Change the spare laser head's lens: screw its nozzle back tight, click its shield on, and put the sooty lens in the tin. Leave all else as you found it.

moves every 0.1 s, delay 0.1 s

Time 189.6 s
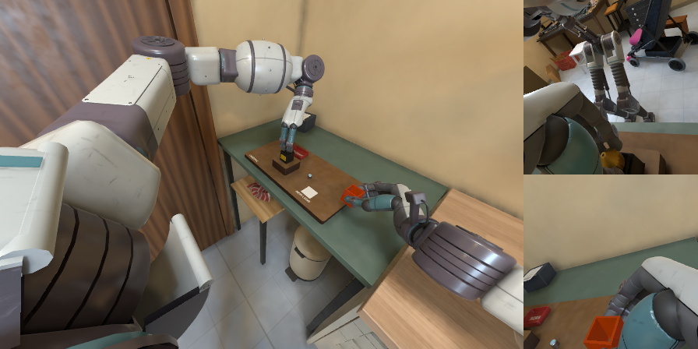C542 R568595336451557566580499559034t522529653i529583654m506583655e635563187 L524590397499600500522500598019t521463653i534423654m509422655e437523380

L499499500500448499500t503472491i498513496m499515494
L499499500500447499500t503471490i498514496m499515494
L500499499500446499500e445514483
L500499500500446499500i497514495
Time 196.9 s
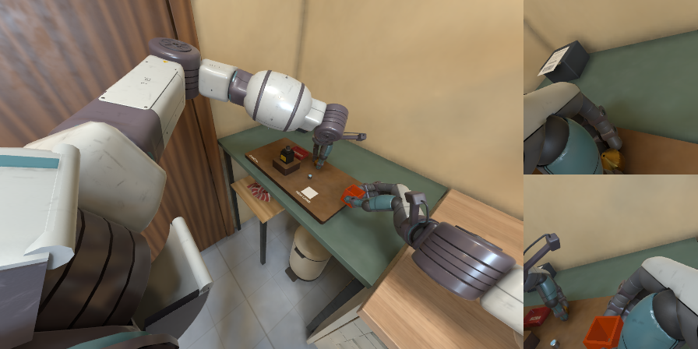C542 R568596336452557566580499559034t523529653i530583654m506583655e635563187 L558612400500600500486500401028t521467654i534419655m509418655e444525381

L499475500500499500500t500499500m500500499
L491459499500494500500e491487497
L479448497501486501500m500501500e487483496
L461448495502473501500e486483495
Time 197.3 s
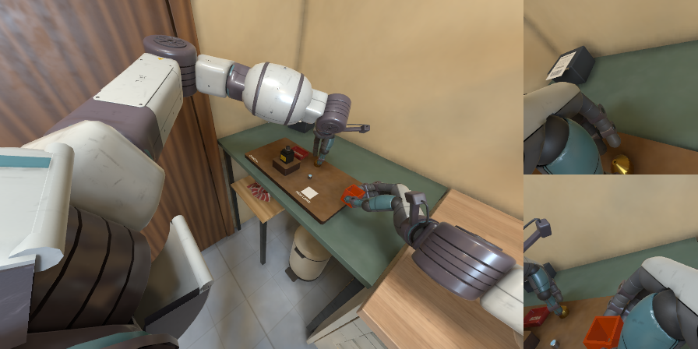C542 R568596336451557566580500559034t523529653i530583654m506583655e635563187 L557603400500600500490500401033t521469654i534416655m509415654e442523380

L446459493502462502500e485489496
L439472492502457502500e485495497
L441482493502458502500e488497497
L454490495502466503500
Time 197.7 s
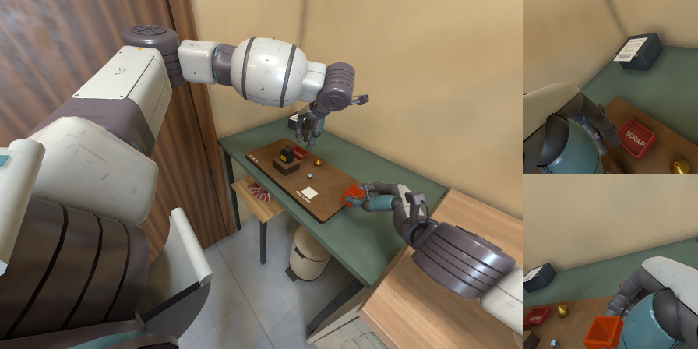C541 R568596336451557566580499559034t523529653i530583654m506583655e635563187 L538586397500600503536502407032t521468654i534416655m509415655e435518379

L469494496501477503500
Rt502529493 L486496498501489502500
L495499499500496502500
hold
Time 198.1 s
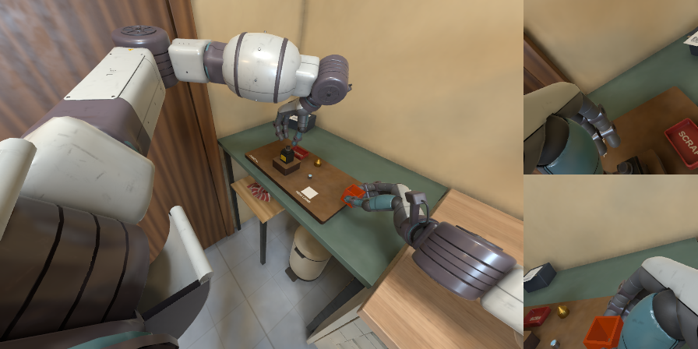C542 R568595336452557566580499559034t523529653i530583654m506583655e635563187 L524582395498600504565505424032t521468654i534416655m509415655e431518378

hold
L501509501t500497500i500502500m500502500
L502518502t500494500i500505500m500506500
L502521502i500505500
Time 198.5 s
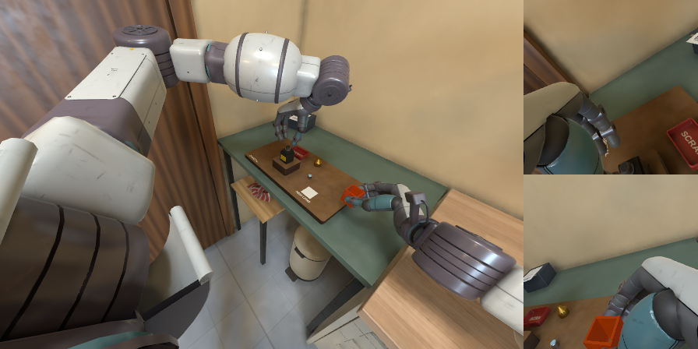C542 R568595336452557566580499559034t522529654i530583654m506583655e635563187 L524583395497600504566505425031t521468654i534416655m509416655e432519378

L502517502t500494500i500506500m500506500
L501509501t500495500i500506500m500506500
L500503500500499500500t500495500i500506500m500506500
Lt500495500i500506500m500506500
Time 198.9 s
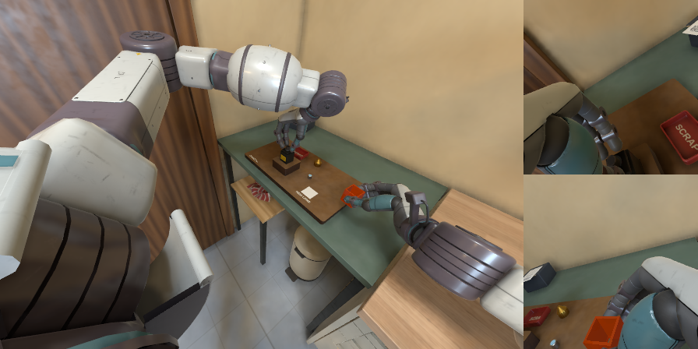C542 R568595336452557566580499559034t522529654i530583654m506583655e635563187 L524590396496600504566505425017t521461654i534423655m509423655e433521379

L500500500500500500500t500495500i500506500m500506500
Lt500499500i500506500m500506500
Lm500501499
Lt500494498i499502499m500502498
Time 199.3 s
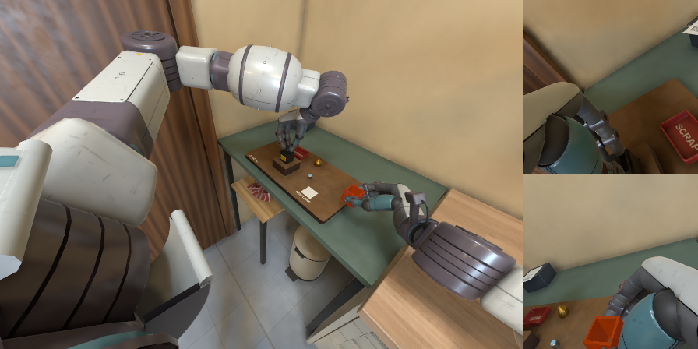C542 R568595336452557566580499559034t522529654i530583654m506583655e635563187 L524590396496600504566505425007t521458654i534431655m509430656e433521379

Lt501489497i499502499m500503498
L500498500t501488496i499502498m500504498
L500490500t501488497i499504498m500505498
L502482503i499505498m499506497e500493499
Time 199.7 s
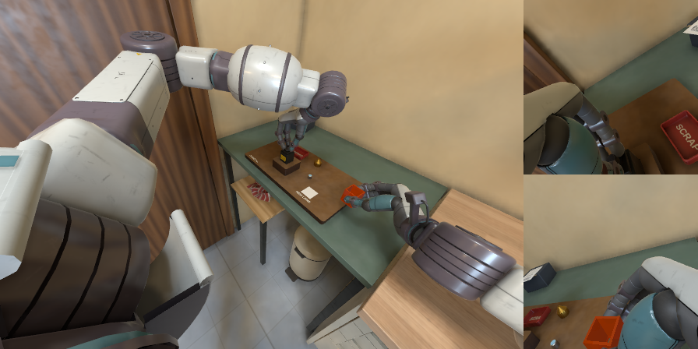C542 R568595336452557566580499559034t522529654i530583654m506583655e635563187 L524590396496600504566505425006t521456653i534430655m509429655e433521379

L509485512t501490497e508489499
L516497523500499500500
L525516535500498500500t501490497i498506498
L531528543500498500500t501489497m500506498
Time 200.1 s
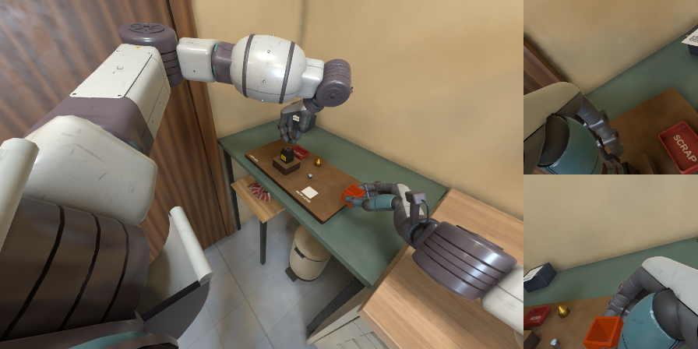C541 R568595336452557566580500559034t522529654i530583654m506583655e635563188 L527584401496600504567505426004t522455653i534430655m509429654e436517379

L529539542500498500500e537506505
L523540535501498499500e532509504
L514533521m500506497e522510503
L506526509e511510502
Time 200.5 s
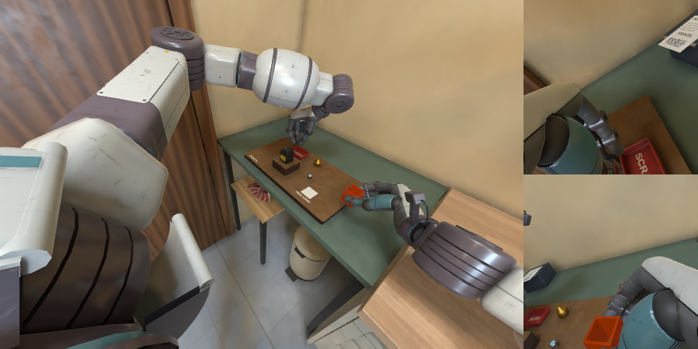C542 R568595336452557566580499559034t522529654i530583654m506583655e635563187 L538598417495600503569505428004t522455653i534430655m509430655e450520380

L502513502
hold
hold
hold
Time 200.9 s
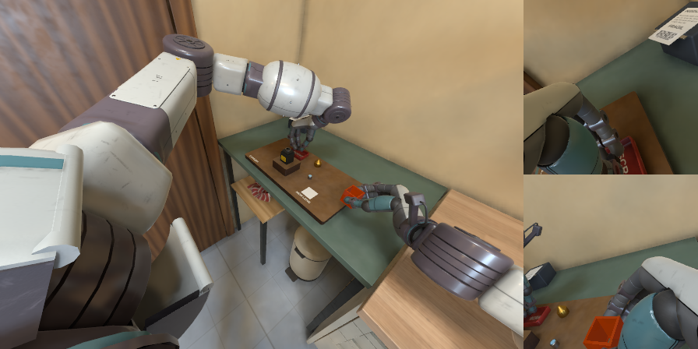C542 R568596336452557566580499559034t522529654i530583654m506583655e635564187 L540606420496600504569505428004t522455653i534430655m509430654e453523381

L501509500500499500500
L502516499500498500500
L502517499
L501511500
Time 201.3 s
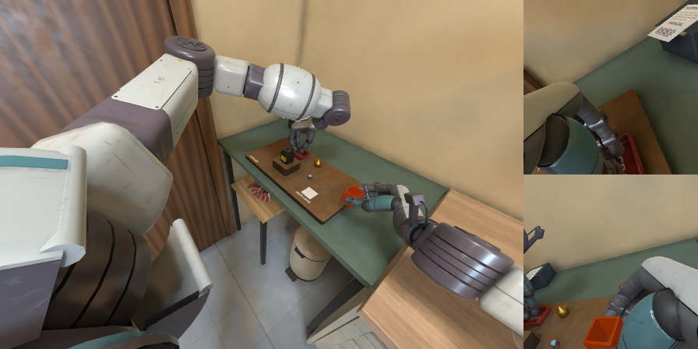C541 R569596336452557566580499559034t522529654i530583654m506583655e635564187 L541609420496600504570505429004t522455653i534430655m509430654e454525382

Rt502529492i499481494m500490497 L500506500
hold
hold
hold
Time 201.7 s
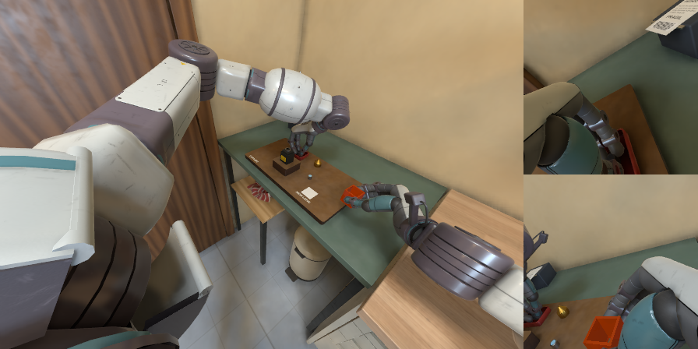C541 R568596336452557566580499559034t522529653i529583654m506583655e635564187 L541612420496600504570505429004t522455653i534430655m509430654e455526382

L500501500500499500500t500492497i499505498m500504498
L500500500t500497499i500502499m500502499
Lt500501500i500499500m500499500
hold
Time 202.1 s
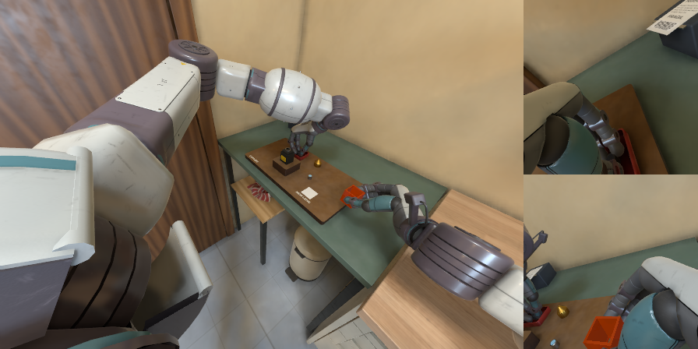C542 R568596336452557566580499559034t522529653i529583654m506583655e635564187 L541611420497600504571505430005t522455653i534430654m509430654e455526382

Lt500501500i499499500m500499500
Lt500501500i500499500m500499500
Lt500503500i500497500m500497500
L500499500t500507500i500493500m500493500
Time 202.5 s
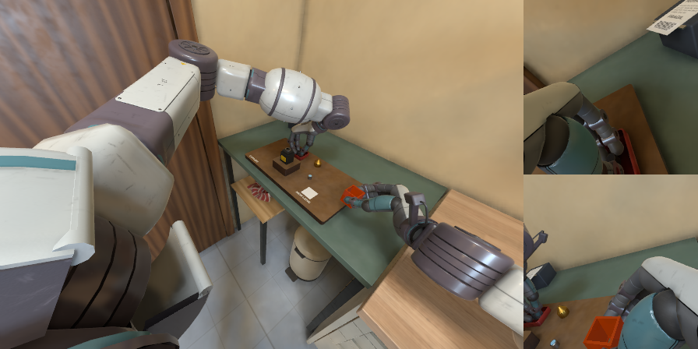C542 R568596336452557566580499559034t522529653i529583654m506583655e635564187 L541611420497600504571505430009t522457653i534428655m509428655e455526382

L500491500500501500500t500510500i499491500m500491500
Re501500500 L500482498500502500500t500507500i500494500m500495500e496490499
Rt501529491 L500475488500506500500t500502500i500498500
L501474475500512500500t500499500
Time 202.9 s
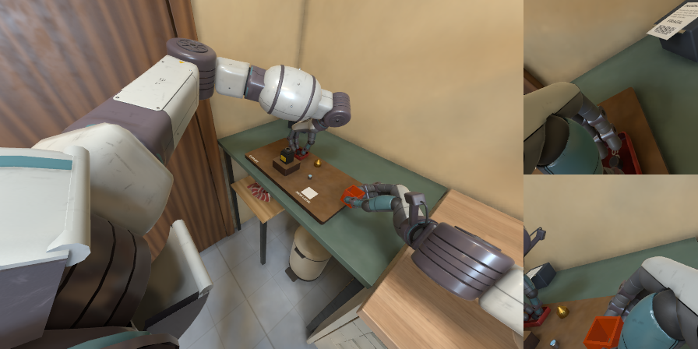C542 R568596336451557566580499559034t522529653i529583654m506583655e635563187 L541608419497600504570505429025t522465653i533420655m509420655e454524381

L503479459500520500500i500501500
L504487446499527500500e478492497
L504493439499530500500e479493497
L503495439499530500500
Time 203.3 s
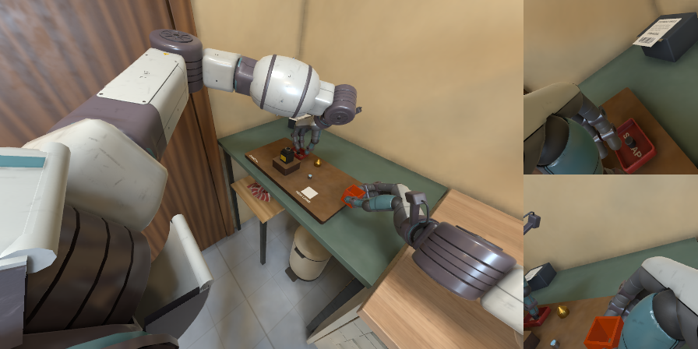C542 R568595336451557566580499559034t521529653i529583654m506583655e635563187 L542598401498600505544505411024t522464653i534420655m509420655e444519380

L503501446500527500500
L502512456499522500500
L502517473499514500500
L502516488499506500500e500502501
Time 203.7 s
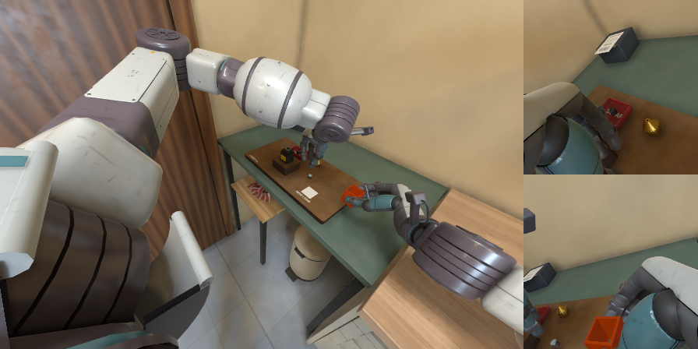C541 R568595336451557566580499559034t521529653i529583654m506583655e635563187 L544599382499600506513506401024t522464653i534420655m509420655e441520380

L501511497499502500500
hold
L499501500
hold
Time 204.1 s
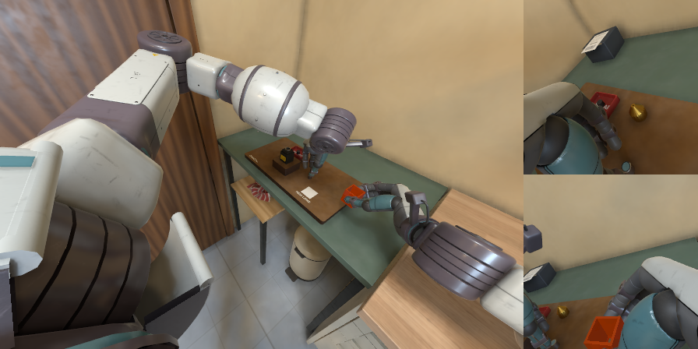C542 R568596336451557566580499559034t521529653i529583654m506583655e635563187 L544604379500600505507505400024t522464653i534420655m509420655e441521380

hold
hold
L504509500t500496500i500504500m500504500
L506517501t500495500i500506500m500505500
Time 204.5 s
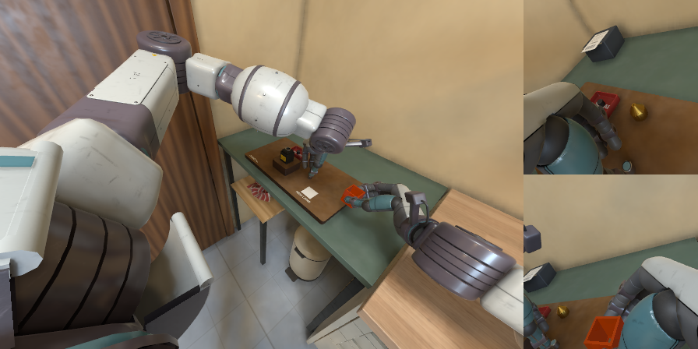C542 R568595336452557566580499559034t521529653i529583654m506583655e635563187 L544604379500600505507505400023t522464653i534420655m509420655e440521380

L505521501t500495500i500506500m500505500
L503517501t500495500i500506500m500505500
L501510500t500496500i500506500m500505500
Lt500496500i500506500m500505500
